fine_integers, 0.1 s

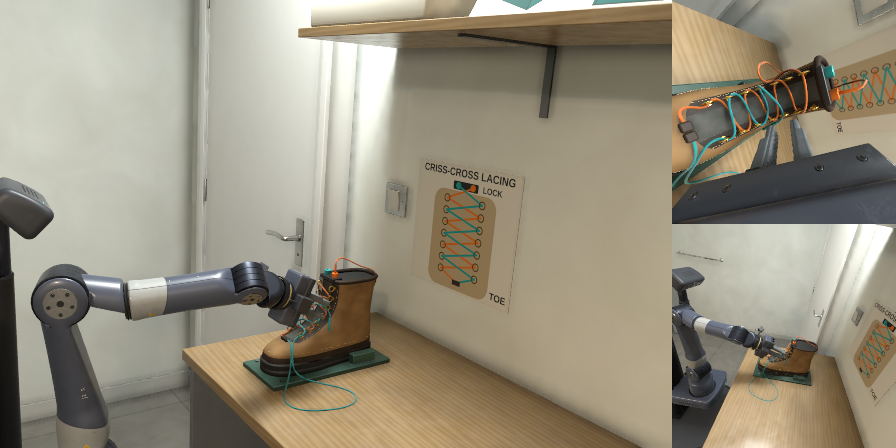R 547 -51 157, 89 17 -42, 43 -2 90, 20. Base. Camera -205 -1167 642, 56 80 -21, 83 -56 6
54698,-5148,15747,14925,16356,11299,2029,0,0,0

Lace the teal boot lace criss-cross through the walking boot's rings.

54839,-5298,15671,15567,16579,11787,2429,7,-5,-5
